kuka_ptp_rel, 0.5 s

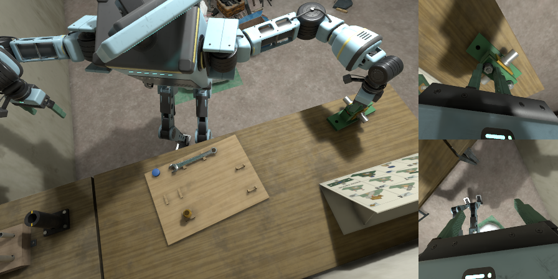R joints 139 77 -80 126 113 -111 54, 353 -355 247, 0 0 -100, 0 -100 0, 110. L joints 113 125 -85 81 94 -90 -159, 110 775 109, 0 0 -100, -90 44 0, 26. Torso joints 383. Base. Camera 705 358 973, -40 -14 -91, -16 98 -8

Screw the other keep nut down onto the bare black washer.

R: PTP_REL {A1 0.06, A2 -0.03, A3 0.04, A4 -0.02, A5 0.06, A6 -0.05, A7 0.04}
L: PTP_REL {A1 -0.93, A2 0.03, A3 0.27, A4 0.05, A5 0.53, A6 0.44, A7 43.19}
